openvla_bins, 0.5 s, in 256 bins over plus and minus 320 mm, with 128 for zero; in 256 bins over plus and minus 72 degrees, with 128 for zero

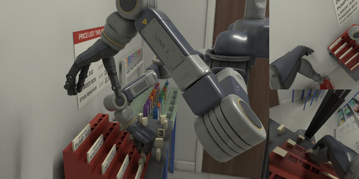R 34 240 1027, -5 90 42, 97 14 -18, 3, tips 15 35 124, 16 60 125, 6 45 64, -10 42 57, -22 41 52. L -93 5 658, 1 95 30, 92 11 -37, 96, tips 15 12 123, 21 -106 124, 4 -106 125, -13 -107 122, -28 -104 102. Base. Camera 610, 0 -96 -30

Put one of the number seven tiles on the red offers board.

127 132 129 129 128 130 0 128 128 128 128 128 128 128 128 128 128 128 128 128 128 128 128 128 128 128 128 128 255 128 128 128 128 128 128 128 128 128 128 128 128 128 128 128 128 128 128
